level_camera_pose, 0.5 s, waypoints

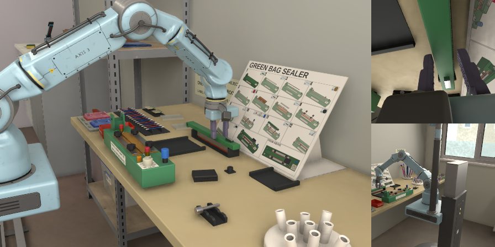R 96 367 1137, 1 100 0, 88 -1 47, 33. Base. Camera 417, 0 28 96, 100 0 0
R524592534501600500588499547033 B500500500

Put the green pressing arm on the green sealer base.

R524594534501600500588500547000
